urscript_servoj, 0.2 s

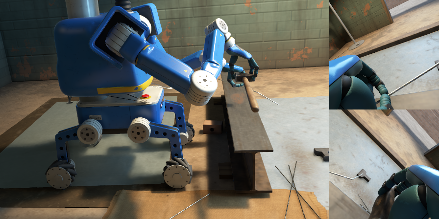R joints 52 22 -42 115 24 -112 63, 524 0 398, -2 -2 -100, 100 -1 -2, 57, tips 14 12 124, 24 78 125, -1 90 126. L joints 11 37 -24 126 5 -81 71, 537 199 288, 25 -19 -95, -89 -44 -15, 0, tips 17 -39 106, 19 -51 108, 6 -45 63. Torso joints 20. Base. Camera 379 -1467 784, -12 94 -33, 99 10 -8
servoj([0.9064, 0.3757, -0.7362, 2.0017, 0.4213, -1.9589, 1.1025]) # right
rq_move(104) # right
set_thumb([0.014, 0.012, 0.124]) # right
set_index([0.024, 0.078, 0.125]) # right
set_middle([-0.001, 0.090, 0.126]) # right
servoj([0.1936, 0.6534, -0.4166, 2.1932, 0.0914, -1.4219, 1.2393]) # left
rq_move(255) # left
set_thumb([0.017, -0.039, 0.106]) # left
set_index([0.019, -0.051, 0.108]) # left
set_middle([0.006, -0.045, 0.063]) # left
set_torso([0.020])
set_base([0.000, 0.000, 0.0000])

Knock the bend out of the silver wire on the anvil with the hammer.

servoj([0.9118, 0.3744, -0.7377, 2.0011, 0.4207, -1.9655, 1.1012]) # right
rq_move(144) # right
set_thumb([0.018, 0.049, 0.116]) # right
set_index([0.020, 0.059, 0.121]) # right
set_middle([0.004, 0.073, 0.123]) # right
servoj([0.1898, 0.6035, -0.4460, 2.1512, -0.0017, -1.4639, 1.3045]) # left
set_thumb([0.019, -0.048, 0.101]) # left
set_index([0.021, -0.043, 0.102]) # left
set_base([0.000, 0.000, -0.0002])
